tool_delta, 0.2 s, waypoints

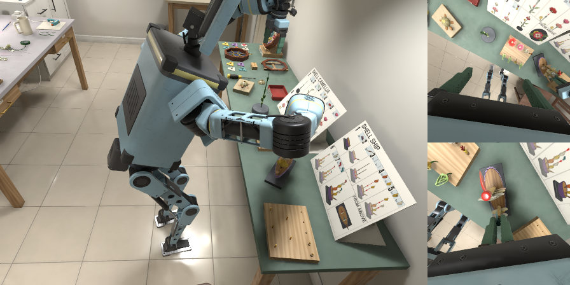R 365 712 795, 1 100 2, 85 0 -52, 10. L 300 447 1182, 0 100 0, 33 0 -94, 110. Base. Camera 890, 5 66 75, 100 -8 0

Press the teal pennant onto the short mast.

R499500505500500500490 L500500500
